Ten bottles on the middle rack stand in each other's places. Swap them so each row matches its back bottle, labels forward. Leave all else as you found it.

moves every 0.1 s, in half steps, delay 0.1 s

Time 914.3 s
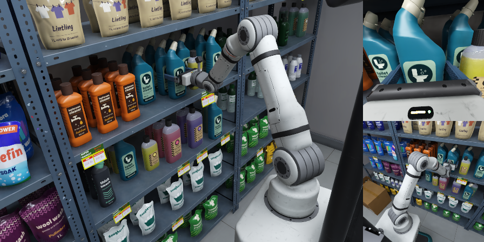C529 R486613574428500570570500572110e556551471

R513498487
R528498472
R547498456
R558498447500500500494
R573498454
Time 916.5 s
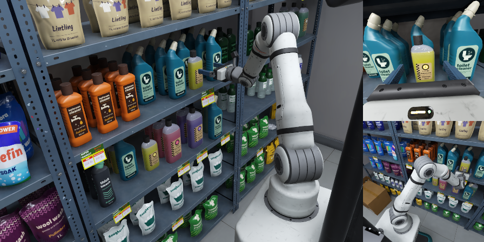C529 R526613583428500570570500572104e574550474

R474498524
R461500535
R459500539
R459500539
R461500537
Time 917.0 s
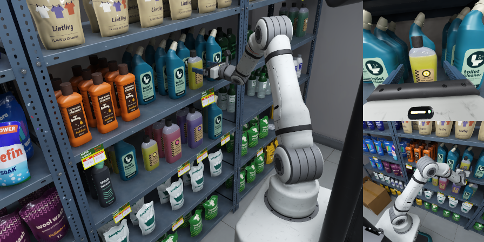C529 R517612591428500570570500572104e571553478

R467500533
R474500526
R482498520
R485500513
R491500507
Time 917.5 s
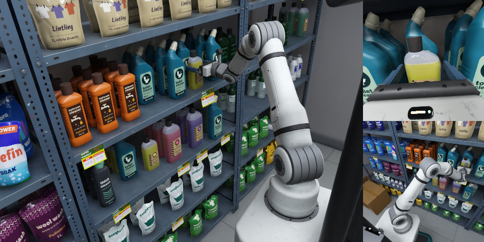C529 R510612598428500570570500572104e567558484

hold
hold
R502500500500500500460
R502500500500500500460
R500500500500500500460
R500498500500500500460
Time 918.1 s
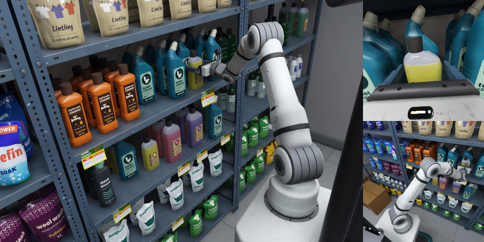C529 R509612599428500570570500572100e566559484

R500500500500500500460
R500500500500500500490
R500498500500500500490
R500488500500500500490
R500478500500500500490
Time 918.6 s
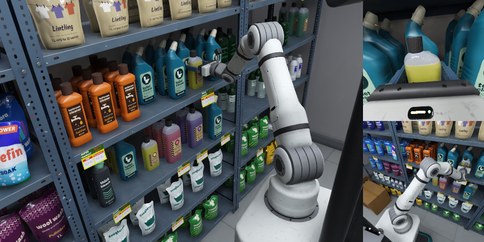C529 R509612599428500570570500572083e566558484

R502476500
R502486498
R502494500
hold
hold
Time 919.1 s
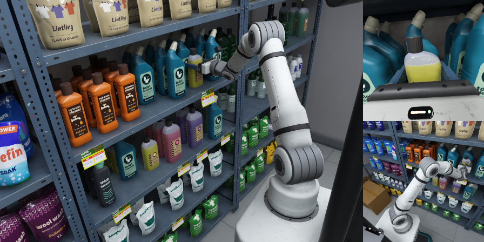C529 R509610599428500570570500572083e567558483

hold
R500496498
hold
hold
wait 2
R517496483
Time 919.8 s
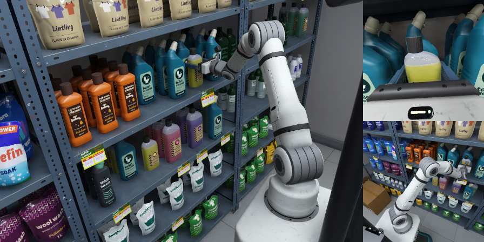C529 R509609599428500570570500572083e567557483

R535496465
R556494447
R565496435
R566506422
R557518413
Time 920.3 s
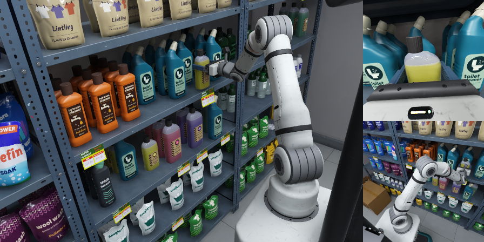C529 R521610587428500570570500572083e573550474

R531540411
R499560416
R470576426
R455582433
R449584440
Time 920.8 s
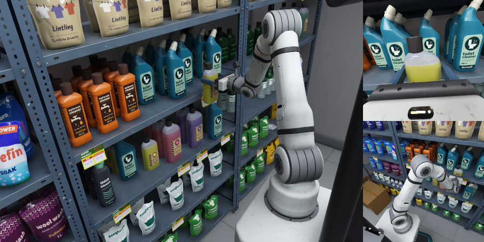C529 R524622568429500570570500571083e573548471

R447584442
R445584442
R445582442
R447580442
R447582442
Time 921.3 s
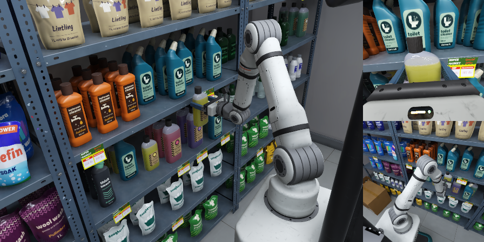C529 R509646552428500570570500572083e558560483

R447582442
R445582444
R445582444
R447582442
R447580442
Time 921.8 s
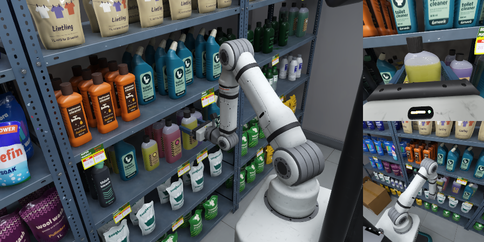C529 R495669537428500570570500572083e538578491

R447580444
R442580449
R436580457
R426572478
R420558500
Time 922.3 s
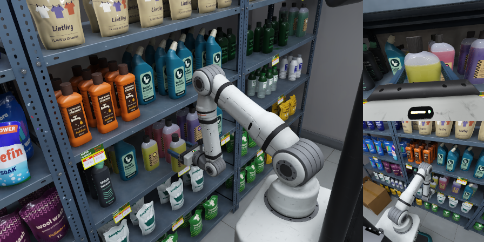C529 R481688525428500570570500572083e519596490

R424534526
R435512543
R452498546
R465496539
R474500528
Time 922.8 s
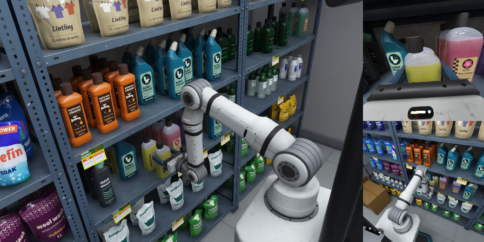C529 R462697532428500570570500572083e510605486

R482506522
R491510511
R498512504
R502506500
hold
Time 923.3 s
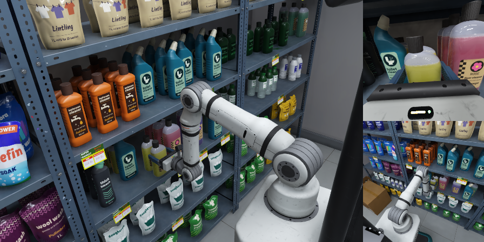C529 R458700536428500570570500572083e510608486

R502500500
hold
R502502500500500500521
hold
hold
hold
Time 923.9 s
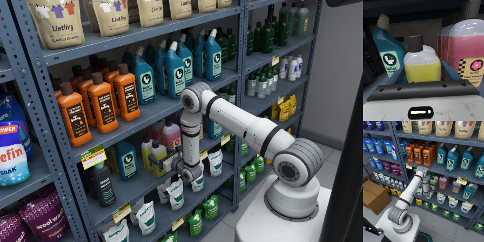C529 R458700536428500570570500572096e510609487

hold
hold
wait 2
R515498485
R532498469500500500506
R548498450
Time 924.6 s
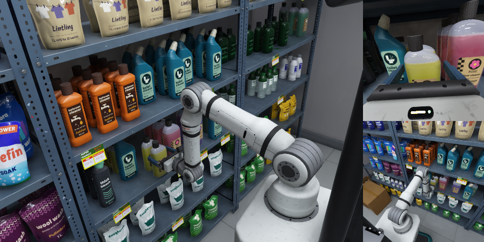C529 R462700533428500570570500572104e510608486

R557498433
R543498414
R516498404
R476498406
R445498418
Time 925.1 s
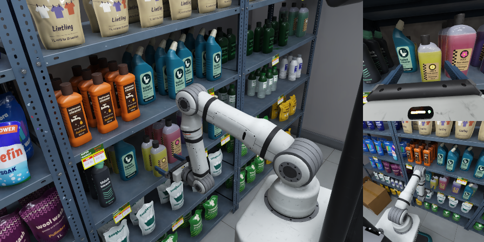C529 R468700512428500570570500572110e502608477

R419498444
R406500475
R407500516
R415500543500500498500
R430500556
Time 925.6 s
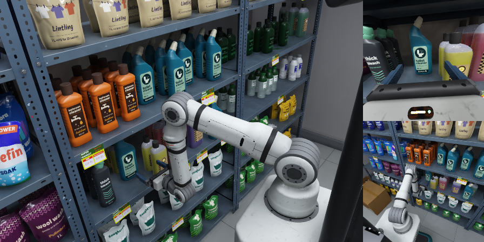C529 R446700508428500570570500572110e494608464

R444500553
R459500541
R472500528
R487498515
R496500506
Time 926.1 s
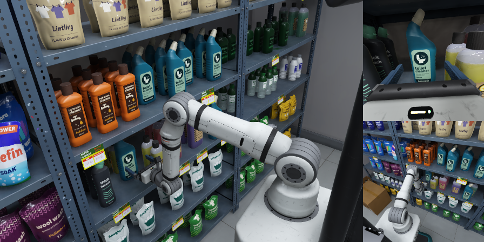C529 R436700517428500570570500572110e495609467

hold
hold
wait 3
R485498511
R470498523
R461500533
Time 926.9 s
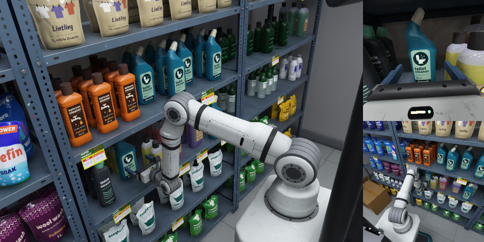C529 R433699519428500570570500572110e495610468

R459500537
R459500539
R461500537
R467500533
R472500526
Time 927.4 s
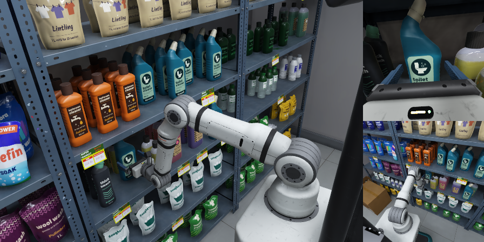C529 R424699528428500570570500572110e495613470

R480500520
R485498515
hold
R498500502
hold
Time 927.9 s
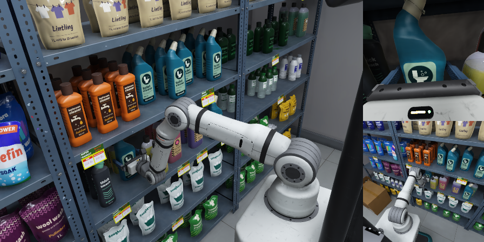C529 R419699533428500570570500572110e495616471

R500500500500500500460
R502500500500500500460
R502498500500500500460
R500498500500500500460
R500498500500500500490
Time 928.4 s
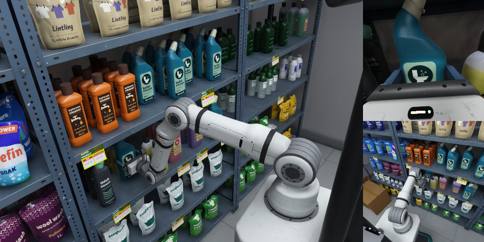C529 R419699533428500570570500572099e495616471

R500498500500500500490
R500492500500500500490
R500482500
R500476500
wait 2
R500490500
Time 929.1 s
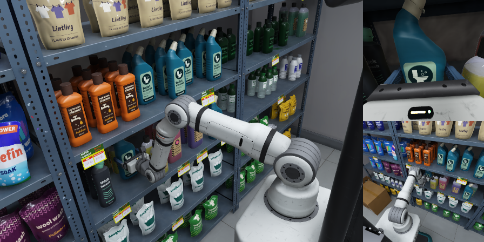C529 R419697533428501570570500572099e496614471

hold
R502490498
R511494489
R526494476
R545494456
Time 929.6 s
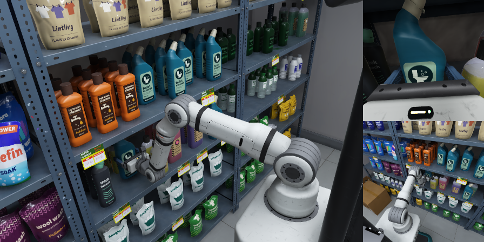C529 R420697532428501570570500572099e496612470

R559494441
R569494432
R571494430502500502500
R573494430
R573496430
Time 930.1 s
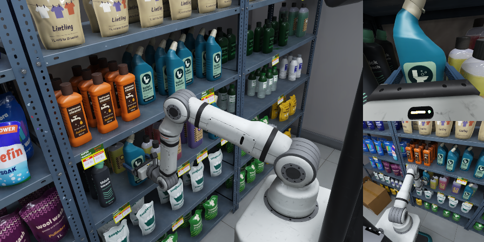C529 R436697516428500570570500572099e495605465

R579488433
R590476445
R596460472
R591442507
R583430535
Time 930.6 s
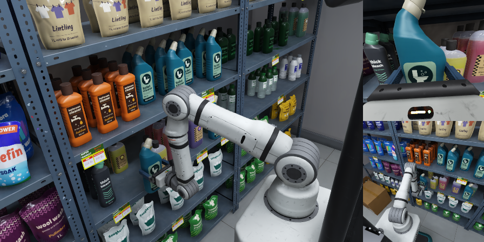C529 R456693503428500569569500572099e496600464

R575424554
R569422563500500502500
R567422565
R567422565
R565424565
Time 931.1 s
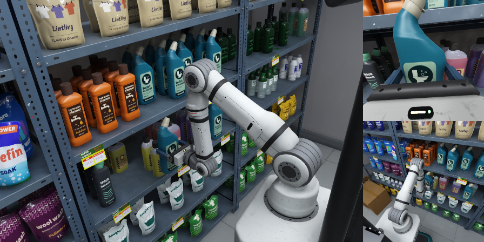C529 R477673518428501569569500572099e521578479

R563424565
R563424565
R563422565
R565422565
R565424565
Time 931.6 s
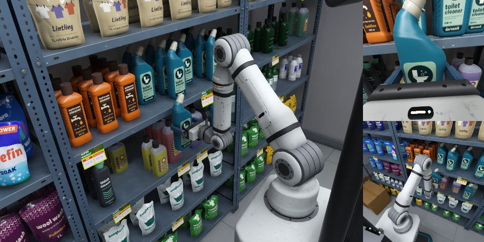C529 R493654535428501569569500572099e546561480

R563424565
R563424565
R563424563502502502500
R563424563
R563424565
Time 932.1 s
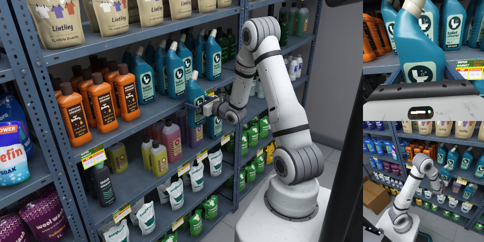C529 R510636552428500570570500572099e565551473

R563424565500500502500
R564422567
R554424572
R539428581
R511440587
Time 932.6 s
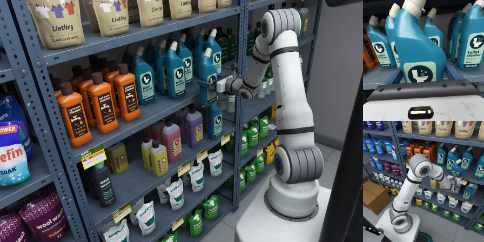C529 R524618568428500569569500572099e573547469

R477456592
R449476584
R438490571
R442496553
R453496540
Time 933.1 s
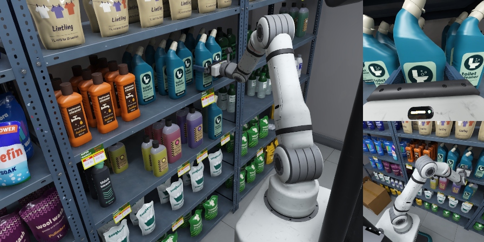C529 R517610592428500570570500572099e570554479

R464498529
R476504520
R485510511
R492512503
R496508498
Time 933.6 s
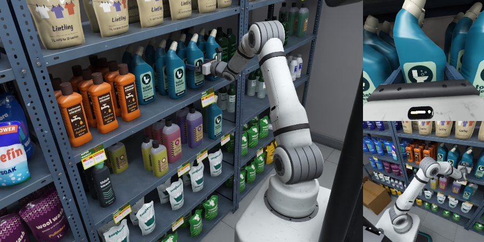C529 R510611599428500570570500572099e567558483

R500502496
hold
hold
hold
R500502498498500500512
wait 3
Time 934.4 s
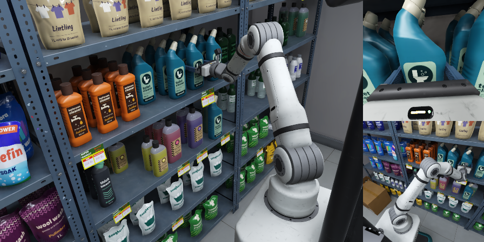C529 R509612599428500570570499572099e566559484

hold
hold
hold
R502500500
hold
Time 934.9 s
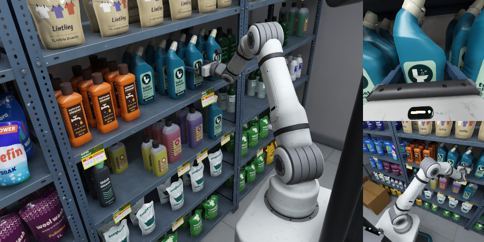C529 R509613599428500570570500572110e566559484

hold
hold
R517498483
R535498465
R556496447
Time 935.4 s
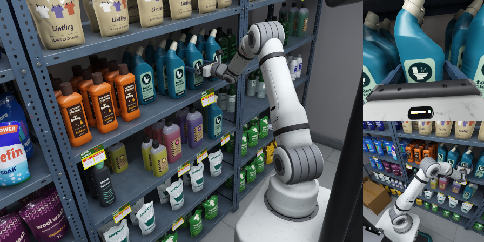C529 R513613595428500570570500572110e568557482

R567502436
R575522438
R578544448
R568574470
R554596496
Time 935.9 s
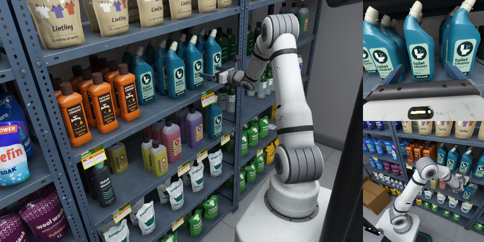C529 R531621582428500570570500572110e576553479

R539608515
R532610524
R530610526
R528610526
R526610528
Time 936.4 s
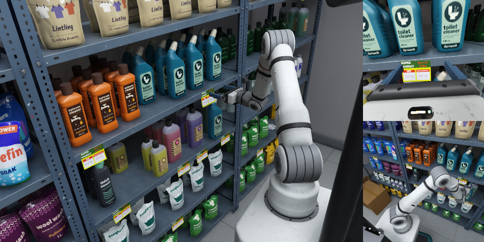C529 R540650587428500569569500572110e581572497

R528610528
R528610526
R528610526
R526608526
R526606526
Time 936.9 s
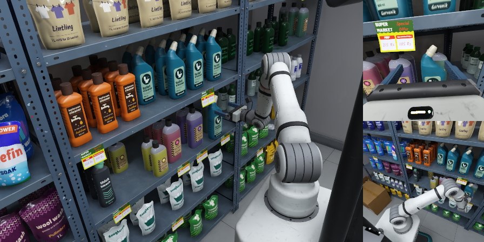C529 R547679595428500569569500572110e587597512

R524596524
R522582520
R515562515
R511544509
R506522505
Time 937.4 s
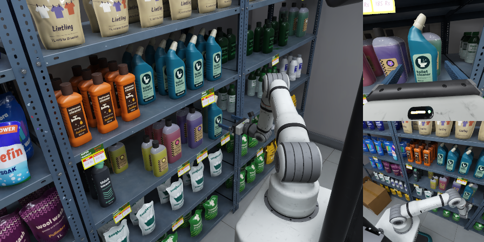C529 R552697600428500569569500572110e590614516

hold
R500500500
R500500500
hold
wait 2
R487500511
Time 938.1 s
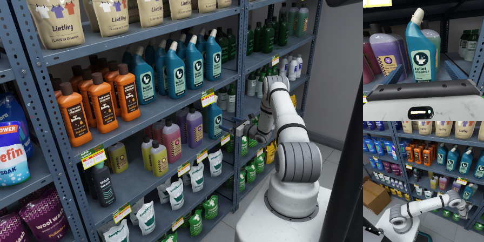C529 R552699600428500570570500572110e590617517

R472500524
R459500533
R457500538
R459502539
R461502537
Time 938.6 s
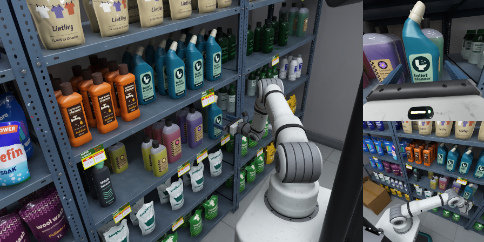C529 R543700609428500570570500572110e583621518

R467500533
R472500526
R482500520
R485498513
R493498507
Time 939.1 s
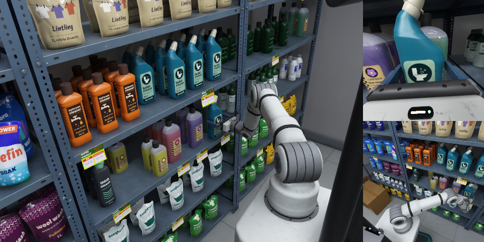C529 R536699615428500570570500572110e579625519

hold
hold
R500500500500500500460
R500500500500500500460
R500500500500500500460
R500500500500500500460
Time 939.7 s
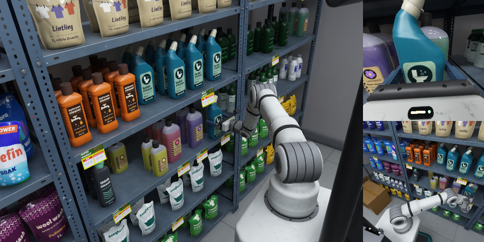C529 R536699615428500570570500572100e579626519

R500500500500500500490
R500500500500500500490
R500498500500500500490
R500488500
R500478500
R500476500
hold
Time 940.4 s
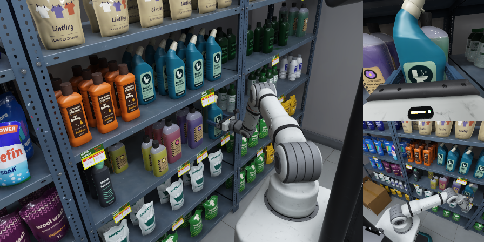C529 R536698615428501570570500572098e579623518

R502490500
hold
R502490500502500502500
R500492498
R509494491
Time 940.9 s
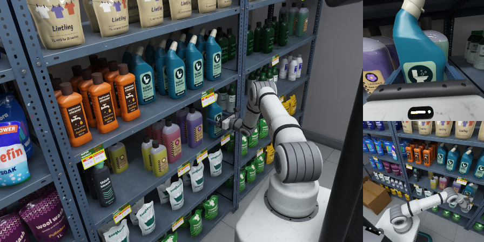C529 R536697616428500570570500572098e579623518

R524496476
R544492454
R557488433
R552474420
R529454409
